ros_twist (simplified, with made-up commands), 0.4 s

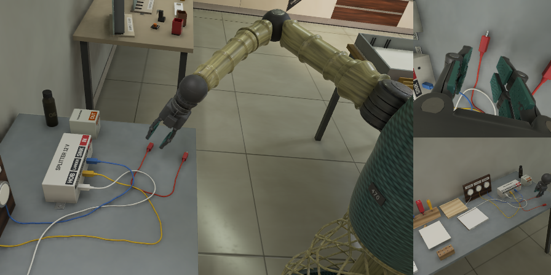R 700 -437 80, 39 -14 -91, -79 45 -41, 42. Camera 843 492 866, -25 -74 -63, -97 21 13

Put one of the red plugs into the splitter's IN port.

twist: {linear: {x: 0.044, y: -0.026, z: -0.050}, angular: {x: 0.20, y: 0.61, z: 0.04}}
gripper: {position: 0.032}
